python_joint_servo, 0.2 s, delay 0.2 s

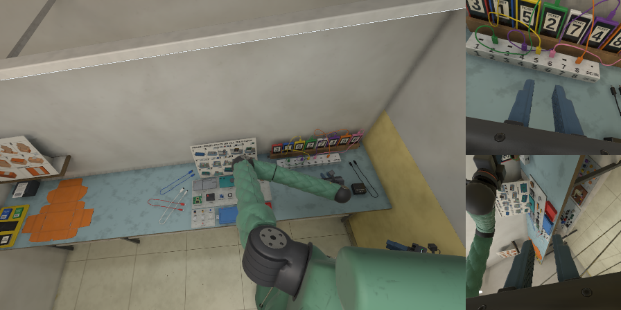R joints -26 9 20 135 83 -95 28, 382 -236 292, 19 88 -43, -21 -39 -90, 24. L joints 52 33 -92 114 2 -104 111, 665 92 215, 70 39 -61, 49 -87 0, 24. Torso joints 933. Base. Camera 0 226 1422, 42 30 -85, 41 -90 -11
right.servo_j([-0.460, 0.158, 0.354, 2.364, 1.444, -1.663, 0.496])
right.gripper.move(0.024)
left.servo_j([0.903, 0.569, -1.614, 1.995, 0.035, -1.819, 1.935])
left.gripper.move(0.024)
torso.move(0.933)
base.move(0.000, 0.000, 0.000)

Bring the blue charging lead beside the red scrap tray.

right.servo_j([-0.461, 0.155, 0.348, 2.372, 1.435, -1.662, 0.500])
left.servo_j([0.902, 0.578, -1.613, 2.001, 0.034, -1.814, 1.937])
left.gripper.move(0.025)
base.move(-0.012, 0.048, 0.088)
